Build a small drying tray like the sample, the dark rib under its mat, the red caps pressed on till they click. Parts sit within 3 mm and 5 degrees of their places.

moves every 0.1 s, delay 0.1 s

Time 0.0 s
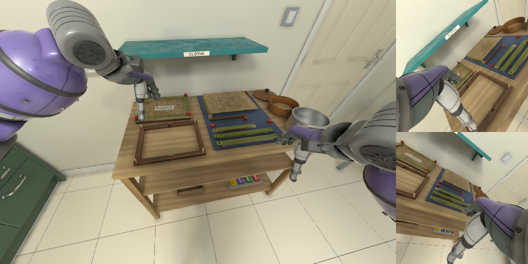C545 R560578301500600500517500598096t515488623i521606624m504606625r487607622e606573241 L460560337500600500483500401096t515512623i521394624m504394625r487393622e394546286 E510545

hold
E491504
E469511
E447520
E440522
E454517
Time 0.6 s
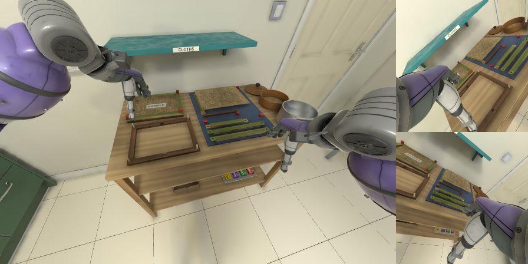C548 R550577309500600500504500600096t515488623i521606624m504606625r487607622e603572255 L446559332500600500496500400096t515512623i521394624m504394625r487393622e387545272 E502547

hold
hold
hold
hold
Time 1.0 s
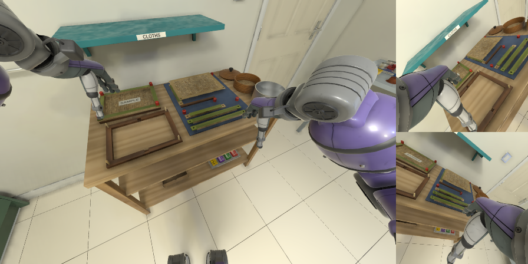C550 R539576315500600500492500600096t515488623i521606624m504606625r487607622e599571269 L434558325500600500508500400096t515512623i521394624m504394625r487393622e383544259 E495550

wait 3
Rr500499500
Ri501500500m501500500r500482501
Ri502500500r501452490
Ri502500500m502500500r502438461
Rr502458450
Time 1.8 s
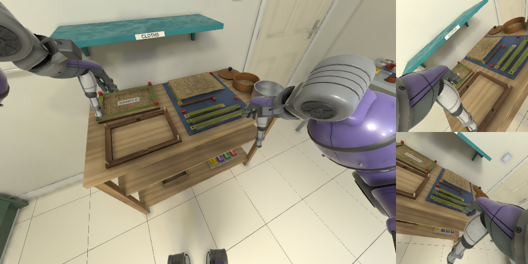C550 R539576315500600500492500600096t515488623i523605624m505606625r488569617e599571269 L433558325500600500508500400096t515512623i521394624m504394625r487393622e383544259 E495550

Rr502484463
Rr501498481
Rr500500492
hold
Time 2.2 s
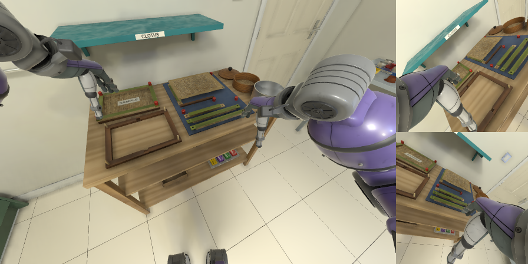C550 R539576315500600500492500600096t515488623i523606624m506606625r490540569e599571269 L433558325500600500508500400096t515512623i521394624m504394625r487393622e383544259 E495550

R500505500e500505501 L500505500e501507502
R500512500499500500500e498514502 L500513501499500500500e502518505
R500525500497500500500e497525503 L500521500e503529508
R500536500496500500500e498531501 L500523500e502533508
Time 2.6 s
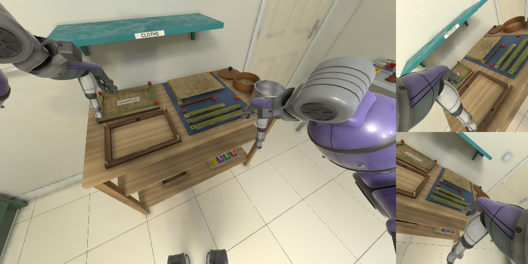C550 R539577314500600499492501600096t515488623i523606624m506606625r490540567e598574268 L434559324500600499508499400096t515512623i521394624m504394625r487393622e383548259 E495550

R500546499494500499500e500534497 L500527500e502536507
R500546498495500499500e501532495 L500527500500500500500e502533505
R500539498496500500500e501529497 L500524500e501529505
R500535498496500500500e500528498 L500522500e501528505
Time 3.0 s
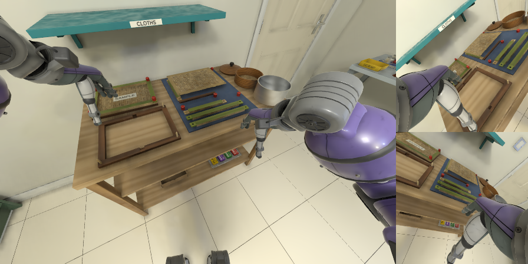C550 R539585309501600491492509599096t515488623i523606624m506606625r490540567e599577262 L434560320500600499508499400096t515512623i521394624m504394625r487393622e384551257 E495550

R501529499497500500500e499525500 L500519500e502526506
R501530499497500499500e500525500 L500520500e501526504
R500528498497500499500e500524500 L500519500e501524504
R500527498497500500500e500522500 L500519500e501523504
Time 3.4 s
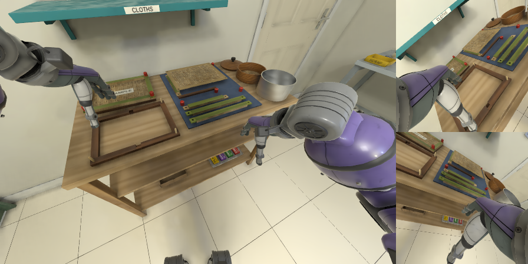C550 R540588306501599486492514599096t515488623i523606624m506606625r490540567e599577259 L434558317500600499508499400096t515512623i521394624m504394625r487393622e385552256 E495550

R500527498498500500500e500523499 L500520500e501525503
R500526499498500500500e500523500 L500520500501500500500e501525503
R500525499498500500500e499523501 L500519500e502525504
R500520499498500500500e499521504 L500515500e502523507
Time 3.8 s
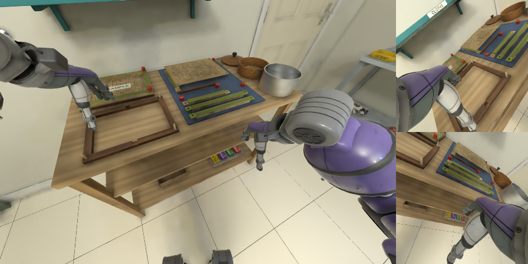C550 R540590303501599483492517598096t515488623i523606624m506606625r490540567e599578257 L434558315500600500508500400096t515512623i521394624m504394625r487393622e386554255 E495550

R500512499e499514504 L500508500e503516506
Le502507504
hold
R500501500
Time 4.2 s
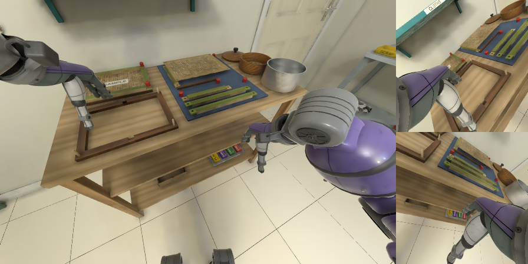C550 R540589301501598482492518598096t515488623i523606624m506606625r490540567e599577257 L434555314500600500508500400096t515512623i521394624m504394625r487393622e386553256 E495550

hold
hold
hold
R500499501
R498497503501499499500e501495505
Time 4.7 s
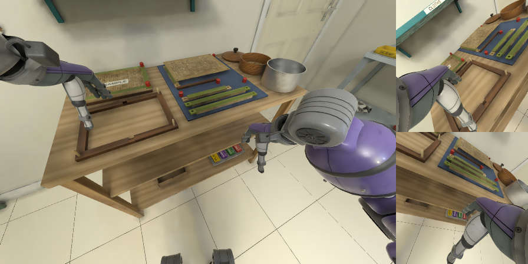C550 R540590302501598482492518598096t515488623i523606624m506606625r490540567e599577257 L434556314500600500508500400096t515512623i521394624m504394625r487393622e386553256 E495550

R497495506501497499500e502491508
R496493509502496499500e504487511
R495490511502495499500e505483514
R495488512503494498500e506479516
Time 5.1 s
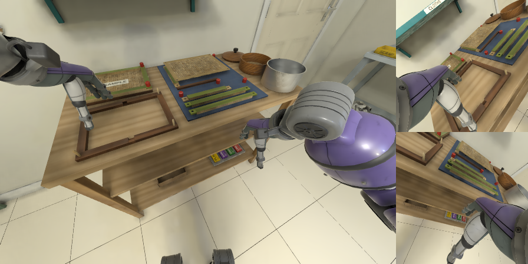C550 R539587305504599484487516598096t515488623i523606624m506606625r490540567e600572262 L434556314500600500508500400096t515512623i521394624m504394625r487393622e386553256 E495550

R496486514503494498500e507474516
R497485515503494498500e508471515
R499482516503495498500e509467514
R502481516503496497500e509464513
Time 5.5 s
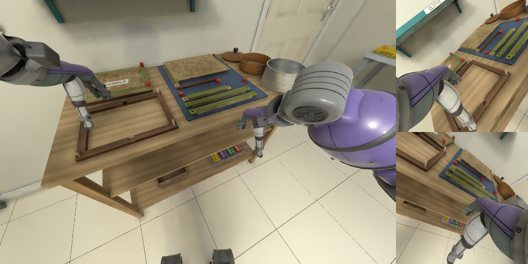C550 R538580311509599489479513597096t515488623i523606624m506606625r490540567e603560269 L434556314500600500508500400096t515512623i521394624m504394625r487393622e386553256 E495550

R505479516503497497500e510463509
R508478517502498498500e511461505
R510477517502500499500e510462502
R512477515502501500500e511464497
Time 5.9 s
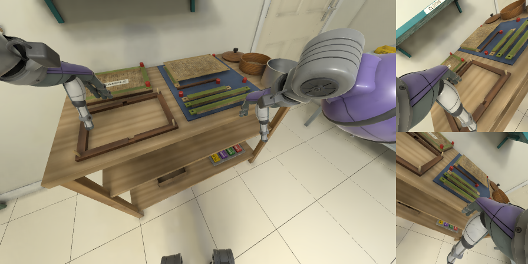C550 R541571318513599493477510597096t515488623i523606624m506606625r490540567e607544272 L434556314500600500508500400096t515512623i521394624m504394625r487393622e386553256 E495550

R514477514503502500500e512465493
R516477513503503501500e511468490
R518476512502505502500e511472488
R517477510502505504500e509476487
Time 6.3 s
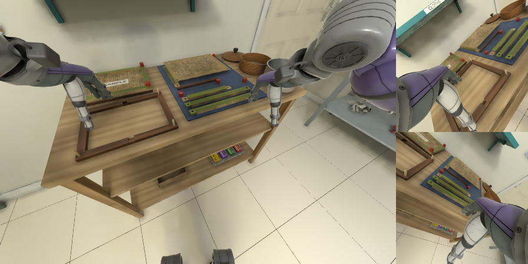C550 R547562324511599495481507598096t515488623i523606624m506606625r490540567e611531268 L434556314500600500508500400096t515512623i521394624m504394625r487393622e386553256 E495550

R516479509502505504500e508479487
R515480508503505505500e508483486
R514482506503504505500e507486486 Le500499500
R512485504502504504500e505489488
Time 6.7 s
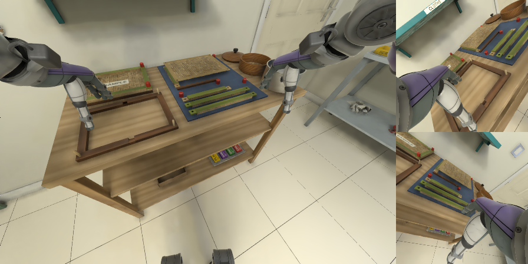C550 R553554327504600498487502599096t515488623i523606624m506606625r490540567e615524262 L434556314500600500508500400096t515512623i521394624m504394625r487393622e386553256 E495550

R510488504501503503500e503492492
R506491503501502503500e503495493
R504495502
R502498500501501501500
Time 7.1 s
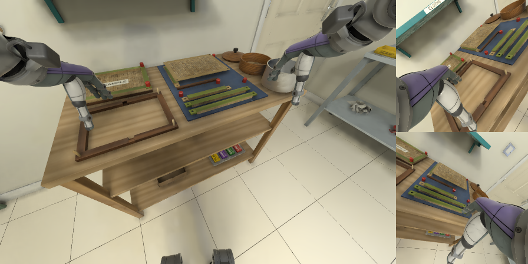C550 R556549328500600500491500600096t515488623i523606624m506606625r490540567e616521259 L434556314500600500508500400096t515512623i521394624m504394625r487393622e386553256 E495550

hold
hold
hold
L487504493502507500500t500497501i500503501m500504500r500504500e484495472
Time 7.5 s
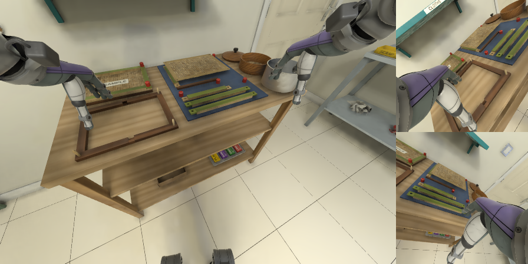C550 R556549328500600500491500600096t515488623i523606624m506606625r490540567e616521259 L434556314500600500508500400096t515512623i521394624m504394625r487393622e386553256 E495550

L475506486503514499500t500496501i500505501m500505500r500505500e472490447
L472506484503515499500t500495501m500505500r500505500
L478505487502513499500t500494502i500504501
R501500501 L480505489502512499500t500499500i500501500
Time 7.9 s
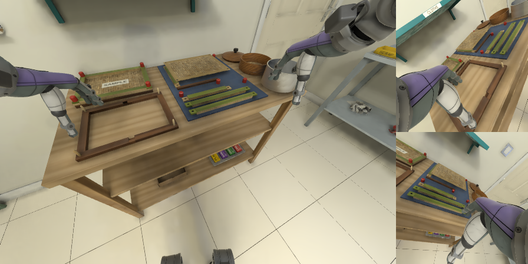C550 R556549328500600500491500600096t515488623i523606624m506606625r490540567e616521259 L425558309502600503489503401092t515506625i521400626m504399625r488399622e377548236 E495550

L481504490502511499500e488479457
L480503489503512499500i500499500e495493465
L477505488503514499500i500499500e504525475
L471508485503516499500
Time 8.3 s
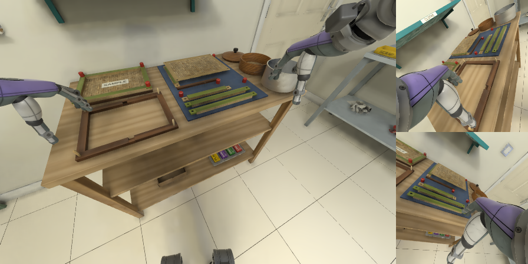C550 R556549329500600500491500600096t515488623i523606624m506606625r490540567e616521259 L416560305504600507471508405092t515507624i521400626m504399625r488399622e374548221 E495550

L465509482503518499500
L459510478504522499500
L455510476504525499500
L458510477504524499500
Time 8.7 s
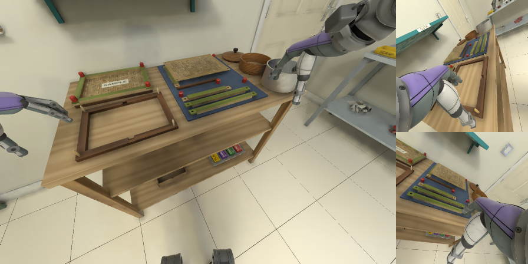C550 R556549328500600500491500600096t515488623i523606624m506606625r490540567e616521259 L401563296509599512445514418092t515507624i521400626m504399625r488399622e380564215 E495550

L465509481503520499500
L480506489501512499500
L493502496500505500500
hold
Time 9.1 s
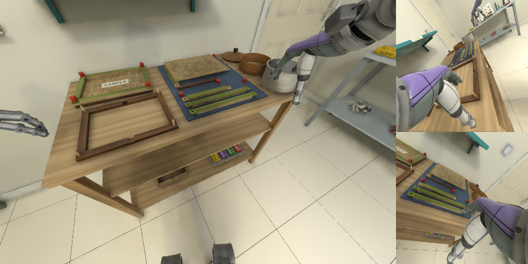C550 R556549328500600500491500600096t515488623i523606624m506606625r490540567e616521259 L391566291513598513430518431092t515507624i521400626m504400625r488399622e381566214 E495550

hold
hold
B505498504
B515493510
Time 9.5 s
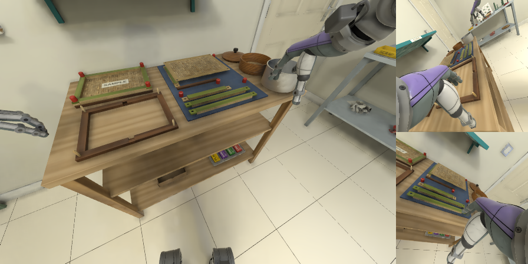C550 R556549329500600501491499600096t515488623i523606624m506606625r490540567e616521259 L391566291512598513430518431092t515507624i521400626m504400625r488399622e381566214 E495550

B526488517
R501502503499500500500 L501501503 B537484524
R501502503 B546481530
B554478536
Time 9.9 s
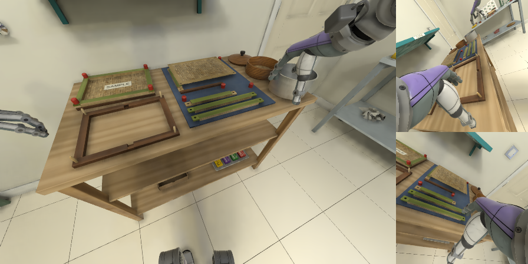C550 R556549329500600500491500600096t515488623i523606624m506606625r490540567e616521260 L391566291512598513430518431092t515507624i521400626m504400625r488399622e381566214 E495550

B558476539
B563473542
B563473541
B564474542
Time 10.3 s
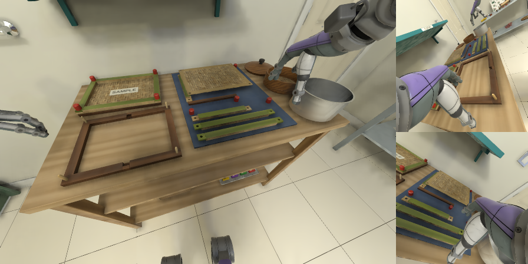C550 R556549329500600500491500600096t515488623i523606624m506606625r490540567e616521259 L391566291512598513430518431092t515507624i521400626m504400625r488399622e381566214 E495550

B560476540
B556477537
B549479533
B539483526
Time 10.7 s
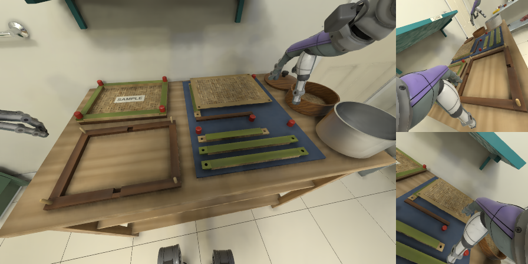C550 R556550328500600500491500600096t515488623i523606624m506606625r490540567e616521259 L391566291512598513430518430092t515507624i521400626m504400625r488399622e381565213 E495550

B529487520
B520492514
B509496506
hold
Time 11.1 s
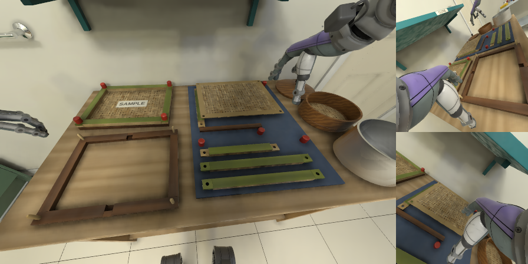C550 R556550328500600500491500600096t515488623i523606624m506606625r490540567e616521259 L391566291512598513430517430092t515507624i521400626m504400625r488399622e381565213 E495550

hold
hold
hold
hold
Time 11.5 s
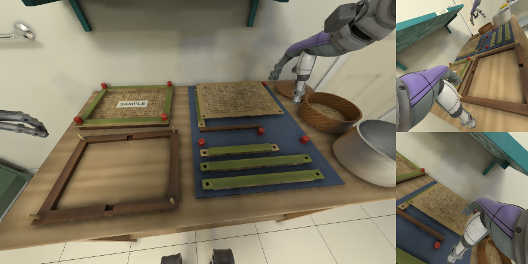C550 R556549328500600500491500600096t515488623i523606624m506606625r490540567e616521259 L391566291512598513430518430092t515507624i521400626m504400625r488399622e381566214 E495550

hold
hold
R493518501t500505501i500492501m500495500
R485537502t500510501i500486501m500489500
R475553503t500511501i501486500m500488500
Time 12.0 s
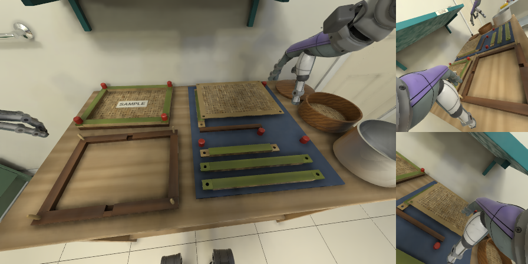C550 R554554329500600500491500600095t515491624i523600625m506603625r490540567e616523261 L391566291512598513430518431092t515507624i521400626m504400625r488399622e381566214 E495550

R467555504t500513500i501489500m500488500
R454548504t500512500i500488500m500488500e476510537
R446536505500500500500t500512500i500487500m500488500
R455532505t500513500i500488500m500488500
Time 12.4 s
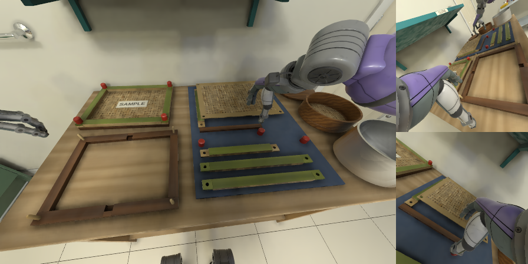C550 R539574330500600500491500600063t515507624i524583625m506587625r490540567e607527274 L391565291512598513430517430092t515507624i521400626m504400625r488399622e381565214 E495550

R470533503t500511500i500489500m500488500
R487523501t500510500i500495500m500489500
R496510500t500507500i500497500m500495500
R500502501t500503500i500499500m500496500
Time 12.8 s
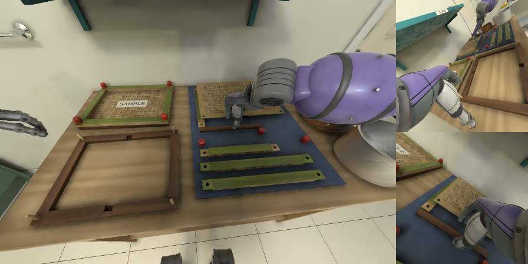C550 R528585332500600499491501600036t515520624i524571625m506572625r490540567e601531280 L391565291512598513430518430092t515507624i521400626m504400625r488399622e381565214 E495550

Rt500499500m500499500
Rt500505499i499496499m500495499r500500499
Rt500502500i500499500m500499500
Rt500505499i500498499m500498499
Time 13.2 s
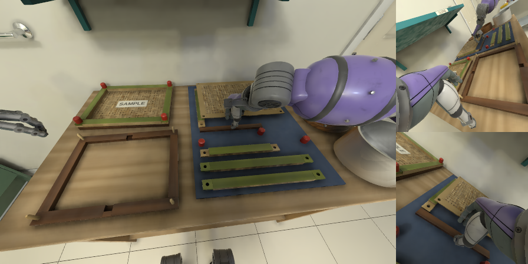C550 R528585332500600500491500600029t515525624i523568625m506568625r490540566e601532280 L391565291512598513430518431092t515507624i521400626m504400625r488399622e381565214 E495550

Rt500499500i500502500m500502500
R500501499
R501507497
R502514496499500500500
R502515497
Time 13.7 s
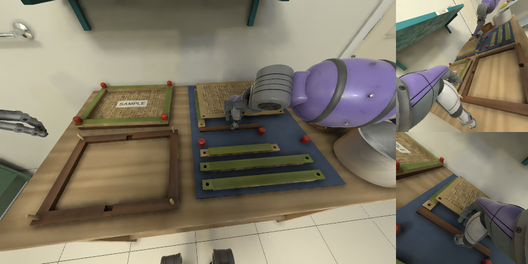C550 R528588331500600499491501600031t515524624i523570625m506570625r490540566e602533280 L391565291512598513430518431092t515507624i521400626m504400625r488399622e381565214 E495550

R501512499
R500508500
R500505500
hold
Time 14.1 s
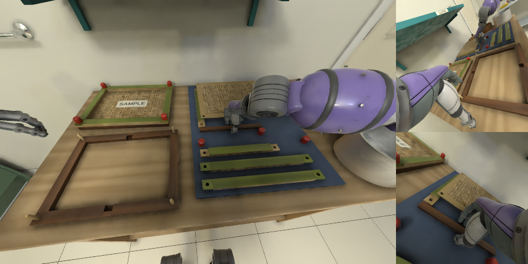C550 R529591331500600499491501600031t515524624i523570625m506570625r490540566e602535280 L391565291512598513430518431092t515507624i521400626m504400625r488399622e381565214 E495550

Rt500503500m500499500
Rt501508499i500498500m500497499r500500498
Rt501513497i500495499m500495498r500500497
Rt501512497m500495499r500500497
R500501499t500508498i500494499m500496499r500500497
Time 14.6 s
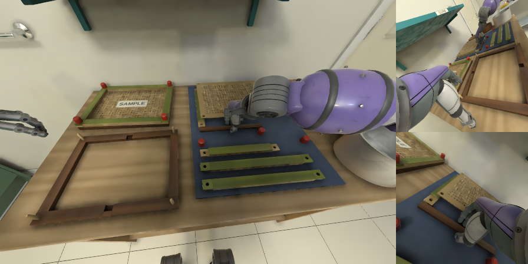C550 R529591331500600499491501600018t516533622i523568624m506566623r490540563e602535280 L391565291512598513430518431092t515507624i521400626m504400625r488399622e381565214 E495550

R500499499t500505499m500496500r500500497
Rt500505499m500496499e498497501
Rt500506499i499496500m500495499r500501497
Rt500507499
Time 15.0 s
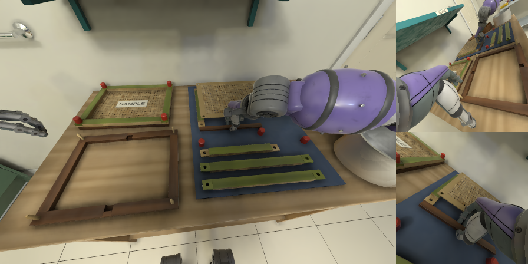C550 R529591331500600499491501600015t516535622i524565624m506564624r490540560e602534280 L391566291512598513430518431092t515507624i521400626m504400625r488399622e381565214 E495550

Rt500508498m500495499r500501497
Ri500495499m500494499r500501498
Rt501509497r500501498
Rr500501499
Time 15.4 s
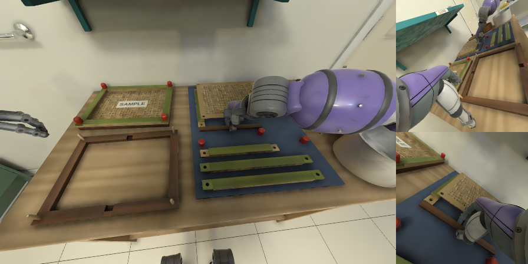C550 R529591331500600499491501600014t516535623i523564625m506563625r490542556e602534280 L391566291512598513430518430092t515507624i521400626m504400625r488399622e381566214 E495550

Rt501510497m500494498
hold
R500499500
R500490500
R500480500
R500472500
